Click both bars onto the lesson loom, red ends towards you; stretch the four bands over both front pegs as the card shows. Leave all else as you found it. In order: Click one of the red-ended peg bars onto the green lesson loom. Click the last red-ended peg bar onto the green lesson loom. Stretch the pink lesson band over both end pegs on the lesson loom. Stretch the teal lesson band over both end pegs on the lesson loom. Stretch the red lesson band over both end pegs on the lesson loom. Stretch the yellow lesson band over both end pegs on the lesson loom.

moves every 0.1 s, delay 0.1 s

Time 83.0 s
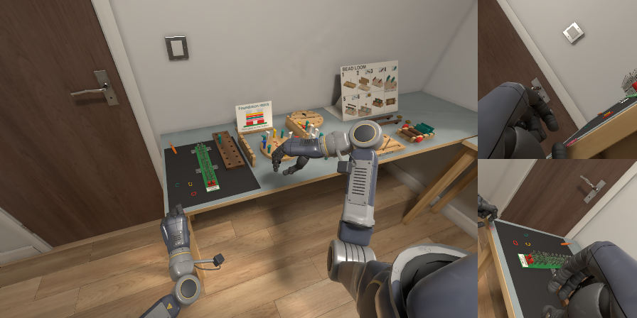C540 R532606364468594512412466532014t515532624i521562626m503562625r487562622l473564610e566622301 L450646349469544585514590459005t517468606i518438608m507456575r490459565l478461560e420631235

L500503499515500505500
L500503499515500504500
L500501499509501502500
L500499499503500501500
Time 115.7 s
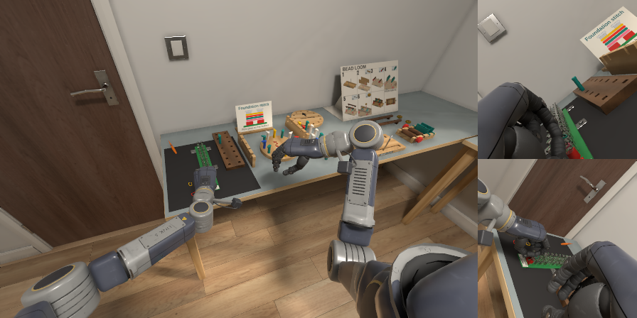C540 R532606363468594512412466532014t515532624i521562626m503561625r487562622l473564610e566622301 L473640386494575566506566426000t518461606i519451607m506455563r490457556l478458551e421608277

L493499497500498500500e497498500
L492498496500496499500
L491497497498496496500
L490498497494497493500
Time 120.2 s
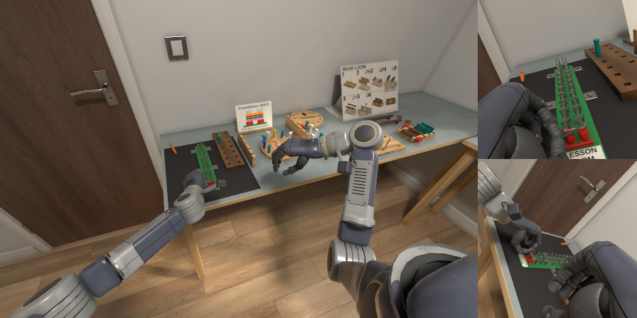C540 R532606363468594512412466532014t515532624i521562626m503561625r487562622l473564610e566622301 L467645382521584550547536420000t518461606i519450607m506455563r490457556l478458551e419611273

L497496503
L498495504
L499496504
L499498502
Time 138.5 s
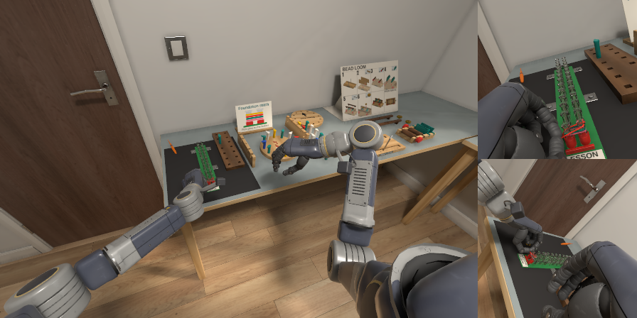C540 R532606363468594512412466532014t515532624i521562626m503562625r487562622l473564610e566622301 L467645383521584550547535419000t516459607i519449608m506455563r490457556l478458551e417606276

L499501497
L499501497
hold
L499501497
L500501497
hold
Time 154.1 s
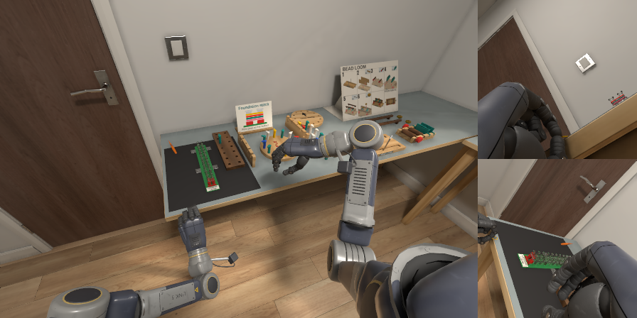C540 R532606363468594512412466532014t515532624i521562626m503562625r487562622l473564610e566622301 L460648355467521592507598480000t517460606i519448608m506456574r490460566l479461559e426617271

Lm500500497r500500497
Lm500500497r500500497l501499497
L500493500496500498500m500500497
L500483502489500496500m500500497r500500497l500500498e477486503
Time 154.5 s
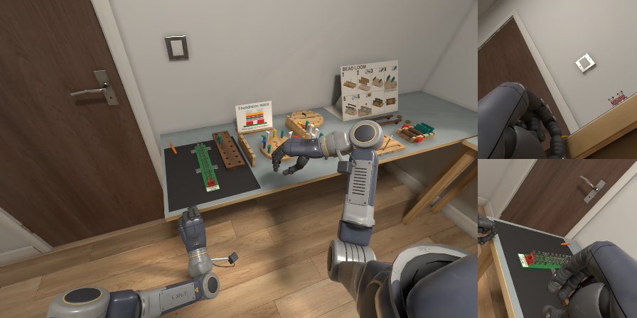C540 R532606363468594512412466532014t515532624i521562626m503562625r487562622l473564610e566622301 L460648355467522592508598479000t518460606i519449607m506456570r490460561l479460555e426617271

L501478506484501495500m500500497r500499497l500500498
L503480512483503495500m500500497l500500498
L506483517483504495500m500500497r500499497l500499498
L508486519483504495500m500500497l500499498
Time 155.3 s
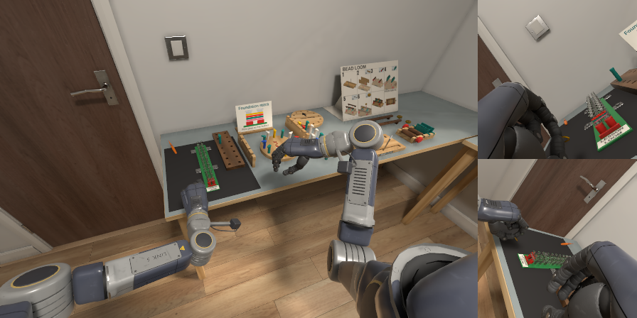C540 R532606363468594512412466532014t515532624i521562626m503562625r487562622l473564610e566622301 L465637369481567572517574435000t518460606i519449607m506455563r490458556l478459551e413604276

L510495529485508497500e504479516
L511497530485509498500r500499500e507478517
L509498527487508498500e508479516
L507498521490506498500
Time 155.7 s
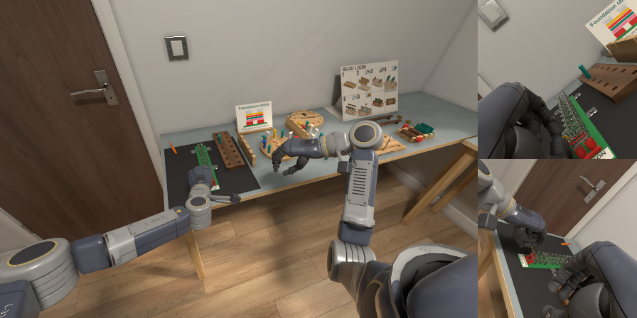C540 R532606363468594512412466532014t515532624i521562626m503561625r487562622l473564610e566622301 L471636381492583556510556418000t518460606i519449607m506455563r490457556l478458551e415594283

L504498513494504499500
hold
hold
hold
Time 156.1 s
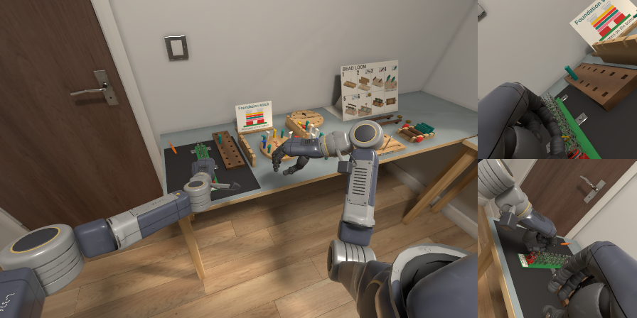C540 R532606363468594512412466532014t515532624i521562626m503562625r487562622l473564610e566622301 L472635386496587550507550414000t518460606i519449607m506455563r490457556l478458551e417589287

L499500499
hold
L500501499502500500500
L501503500507500500500
L501506501512500501500
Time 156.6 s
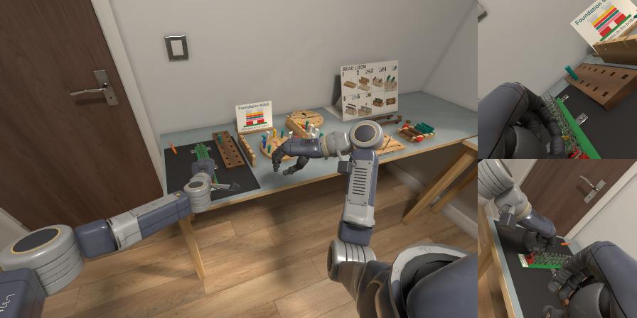C540 R532606363468594512412466532014t515532624i521562626m503562625r487562622l473564610e566622301 L472636386496586551507551414000t518460606i519449607m506455563r490457556l478458551e417590286

L501507501514500501500
L501506499513500500500
L501504498508500500500
L500502498
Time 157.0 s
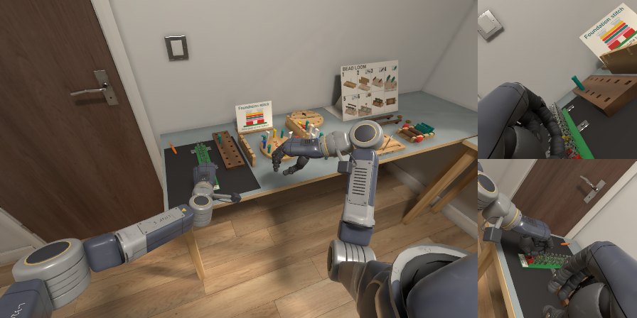C540 R532606363468594512412466532014t515532624i521562626m503562625r487562622l473564610e566622301 L473638387495576565506566425000t518460606i519449607m506455563r490457556l478458551e419598283

L500501497
L500501496
L500500496
L499499496e498498500
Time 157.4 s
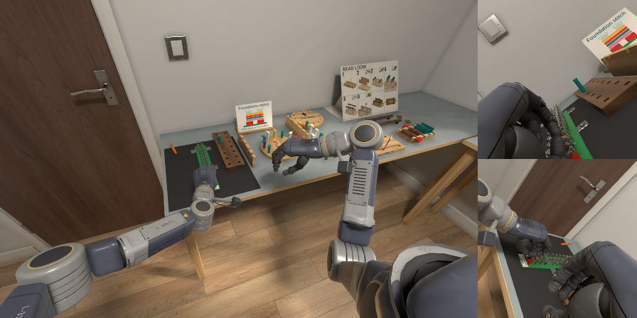C540 R532606363468594512412466532014t515532624i521562626m503562625r487562622l473564610e566622301 L473639387495574567506567426000t518460606i519449607m506455563r490457556l478458551e419599283

L498499496e498497500
L498499497
L497500497
L495500496
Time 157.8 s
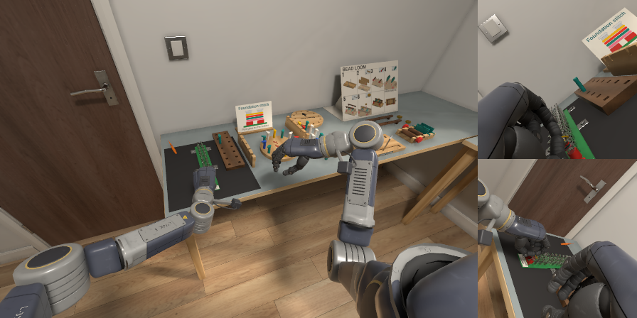C540 R532606363468594512412466532014t515532624i521562626m503562625r487562622l473564610e566622301 L473639386495574567506567426000t518460606i519449607m506455563r490457556l478458551e419599283

L494499496500498500500
L493498497500497499500
L492498497497497496500
L490499497494497493500
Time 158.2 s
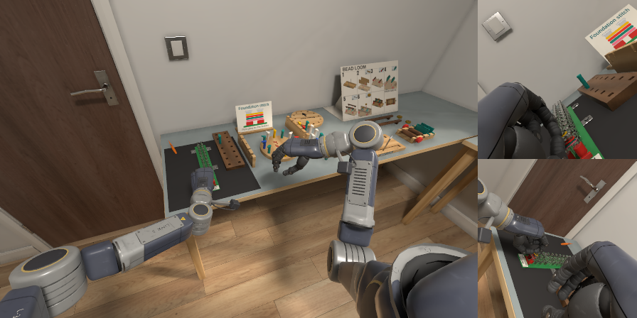C540 R532606363468594512412466532014t515532624i521562626m503562625r487562622l473564610e566622301 L471639384493574567508567426000t518460606i519449607m506455563r490457556l478458551e417599281

L490499497493496491500
L491500497493496490500
L494503498493496489500
L497505499494496489500e499499500
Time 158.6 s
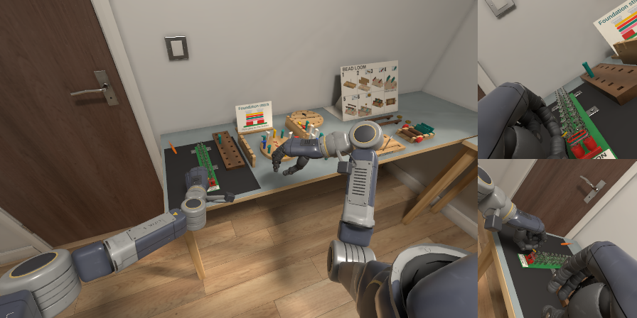C540 R532606363468594512412466532014t515532624i521562626m503562625r487562622l473564610e566622301 L467640383500581559521558421000t518460606i519449607m506455563r490457556l478458551e415599280

L498504500495496489500
L498502502495496489500
L498501503496495488500
L498500504496495488500
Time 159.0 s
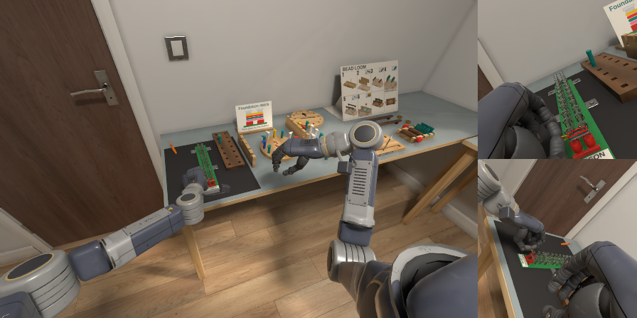C540 R532606363468594512412466532014t515532624i521562626m503561625r487562622l473564610e566622301 L466642383511584553535547419000t518460606i519449607m506455563r490457556l478458551e414600279

L497500504497496490500
L497499504498497492500
L498500502499498495500
hold
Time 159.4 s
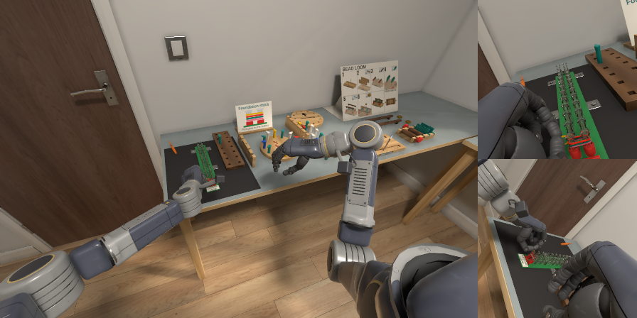C540 R532606363468594512412466532014t515532624i521562626m503562625r487562622l473564610e566622301 L466642386521584550546537419000t518460606i519449607m506455563r490457556l478458551e415601279

L501499496
L502499493
L502500491
L502499491
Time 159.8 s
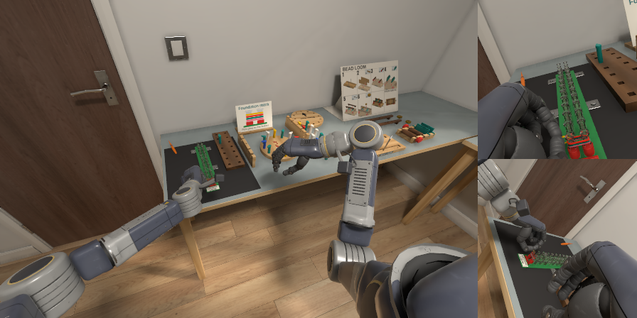C540 R532606363468594512412466532014t515532624i521562626m503562625r487562622l473564610e566622301 L466642385522584550547536420000t518460606i519449607m506455563r490457556l478458551e415601279

L501499494e498499500
hold
L499499501
L499499503
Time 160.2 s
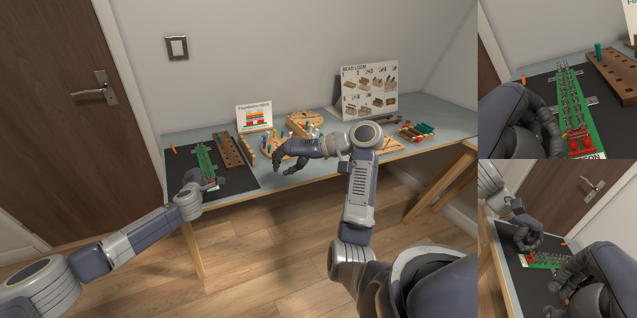C540 R532606363468594512412466532014t515532624i521562626m503562625r487562622l473564610e566622301 L467642382522584550547536420000t518460606i519449607m506455563r490457556l478458551e414601278

L499498504
L499499503
L499499501
L500499500
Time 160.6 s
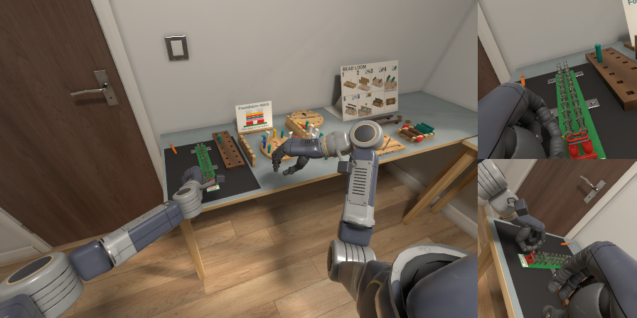C540 R532606363468594512412466532014t515532624i521562626m503561625r487562622l473564610e566622301 L466642384521584550547536420000t518460606i519449607m506455563r490457556l478458551e415601279

hold
hold
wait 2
L497496498500500501500
L496493498500501502500
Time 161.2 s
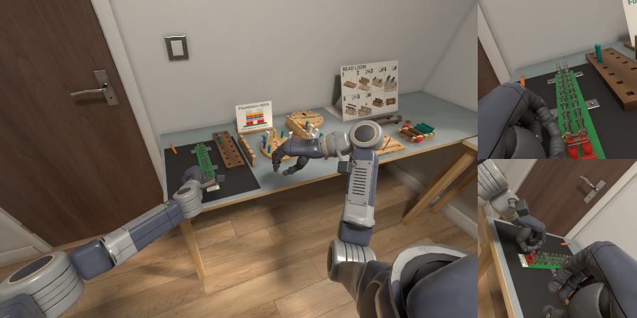C540 R532606363468594512412466532014t515532624i521562626m503561625r487562622l473564610e566622301 L467642385522584550547536420000t518460606i519449607m506455563r490457556l478458551e415601279

L499489499500504506500
L502487500499507511500
L505489501499508514500
L508493501500509514500e503483511
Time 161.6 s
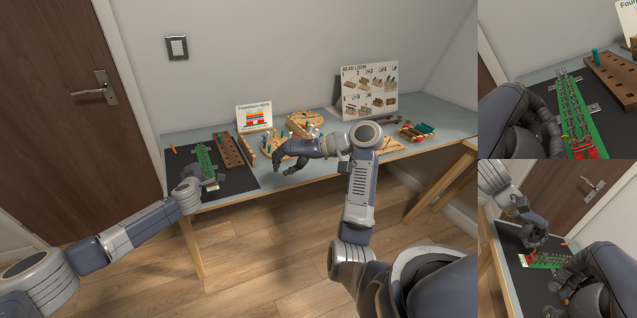C540 R533606363468594512412466532014t515532624i521562626m503562625r487562622l473564610e566622301 L466638385516586548539539417000t518460606i519449607m506455563r490457556l478458551e414597281

L510496501501509514500
L510497502502508514500
L511498502503508514500
L510498502503507513500
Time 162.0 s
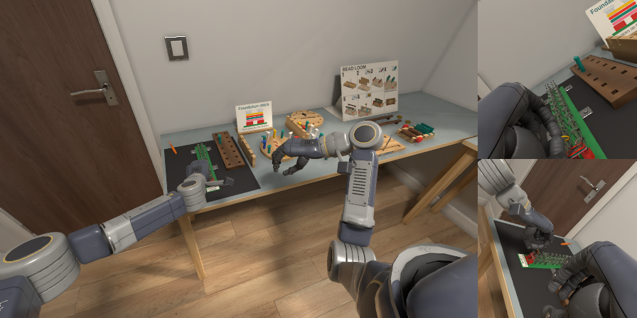C540 R532606363468594512412466532014t515532624i521562626m503562625r487562622l473564610e566622301 L470637386503588547519546413000t518460606i519449607m506455563r490457556l478458551e416592285

L506498500502504507500
L501498499501502502500
hold
hold
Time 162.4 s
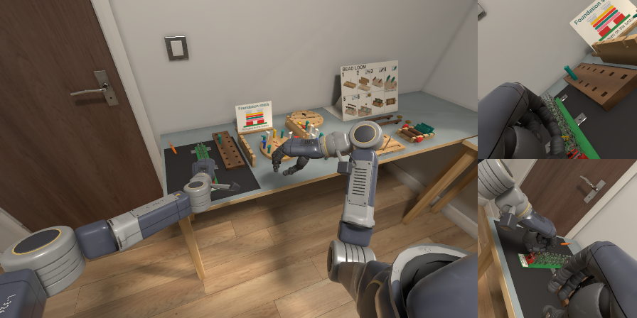C540 R532606363468594512412466532014t515532624i521562626m503562625r487562622l473564610e566622301 L472636386496587550507550414000t518460606i519449607m506455563r490457556l478458551e417590286

L500502499504499500500
L501504499508499500500
L501506498508499500500e503510497
L500505498507500500500
